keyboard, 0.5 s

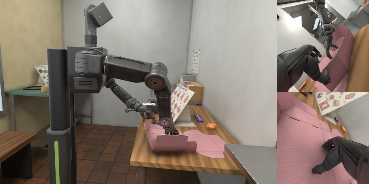R 206 489 1050, 1 100 1, 58 -2 81, 71, tips 13 -3 104, 17 81 105, 4 81 105, -11 81 102, -23 80 90. L 88 419 1209, 48 78 -39, -49 61 62, 29, tips 13 -10 91, 13 -68 91, 5 -37 62, -8 -34 56, -18 -33 50. Base. Camera 503, 1 19 98, 100 -4 0

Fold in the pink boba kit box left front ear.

R> x15 middle -1 -1 0 L> d3 r5 s62 l5 x1
